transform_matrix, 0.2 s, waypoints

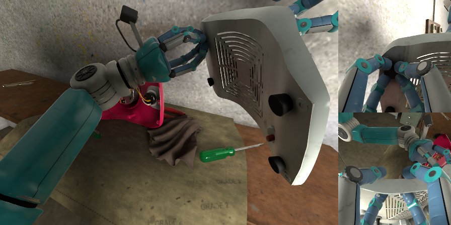R 406 28 332, -28 81 -52, 89 1 -46, 32, tips 0 -24 123, 23 0 122, 0 22 122, -22 0 122. L 492 136 274, 61 -71 34, -69 -28 66, 13, tips 0 9 121, 15 0 122, 0 -17 122, -10 0 122. Head 26 31. Camera 158 39 326, 77 37 -52, 44 -90 0
right matrix: 0.368 0.886 -0.283 0.406 0.592 0.011 0.806 0.028 0.717 -0.464 -0.520 0.332; gripper: 0.032; thumb: 0.000 -0.024 0.123; index: 0.023 0.000 0.122; middle: 0.000 0.022 0.122; ring: -0.022 0.000 0.122
left matrix: 0.376 -0.694 0.614 0.492 0.641 -0.284 -0.713 0.136 0.669 0.662 0.338 0.274; gripper: 0.013; thumb: 0.000 0.009 0.121; index: 0.015 0.000 0.122; middle: 0.000 -0.017 0.122; ring: -0.010 0.000 0.122
head: 0.454 0.550

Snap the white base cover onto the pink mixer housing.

right matrix: 0.368 0.886 -0.283 0.407 0.592 0.011 0.806 0.027 0.717 -0.464 -0.520 0.333; gripper: 0.048; thumb: 0.000 -0.026 0.123; index: 0.026 0.000 0.122; middle: 0.000 0.033 0.122; ring: -0.027 0.000 0.123
left matrix: 0.376 -0.694 0.614 0.492 0.642 -0.283 -0.712 0.136 0.668 0.662 0.340 0.275; gripper: 0.000; thumb: 0.000 -0.018 0.098; index: -0.026 0.000 0.084; middle: 0.000 0.024 0.085; ring: 0.028 0.000 0.082
